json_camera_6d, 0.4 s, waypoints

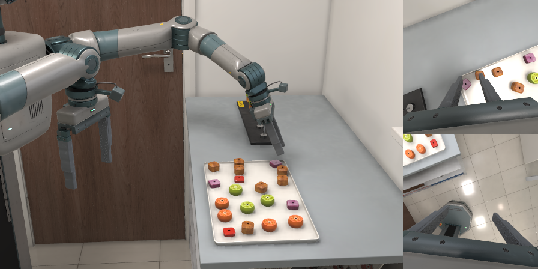R -260 81 1207, 0 91 41, -41 37 -83, 128. L 256 42 1707, 39 86 31, -18 41 -90, 47. Base. Camera 1644, 0 -91 -41
{"right": {"position": [-0.260, 0.081, 1.207], "rotation": [0.912, 0.170, -0.374, -0.411, 0.372, -0.832], "gripper": 0.128}, "left": {"position": [0.256, 0.042, 1.707], "rotation": [0.902, -0.297, -0.315, -0.179, 0.407, -0.896], "gripper": 0.047}, "base": [0.000, 0.000, 0.000]}

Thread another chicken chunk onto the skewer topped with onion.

{"right": {"position": [-0.260, 0.081, 1.207], "rotation": [0.912, 0.170, -0.374, -0.411, 0.373, -0.832], "gripper": 0.128}, "left": {"position": [0.264, 0.078, 1.686], "rotation": [0.898, -0.300, -0.322, -0.187, 0.404, -0.896], "gripper": 0.047}, "base": [0.000, 0.000, 0.000]}
